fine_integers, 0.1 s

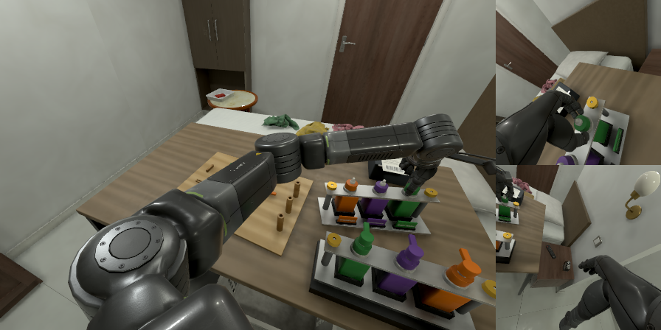R 365 -335 1190, 0 0 -100, 100 0 0, 96, tips 15 -12 123, 21 106 124, 4 106 125, -13 107 122, -28 104 102. L 661 141 980, -1 0 -100, -99 -12 1, 33, tips 15 -23 125, 24 -72 126, 6 -71 126, -10 -40 61, -21 -40 55. Base. Head 54 37. Camera 62 70 1397, 44 65 -62, 81 -59 -3
36493,-33523,119032,-22192,-22182,6,9600,1496,-1206,12306,2111,10565,12424,395,10633,12532,-1254,10669,12163,-2815,10436,10223,66094,14077,98009,23476,-20784,-67,3320,1505,-2300,12509,2408,-7158,12566,631,-7082,12623,-965,-3980,6148,-2117,-3959,5526,0,0,0,9424,6475

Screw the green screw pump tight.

36482,-33550,119027,-22181,-22173,-4,9600,1492,-1200,12307,2112,10562,12425,393,10631,12533,-1256,10665,12164,-2816,10434,10224,66181,13990,98009,28006,-14281,-72,1156,1518,-3180,12411,2408,-6558,12566,631,-6308,12521,-965,-3980,6648,-2117,-3859,5926,5,-1,2,9418,6475
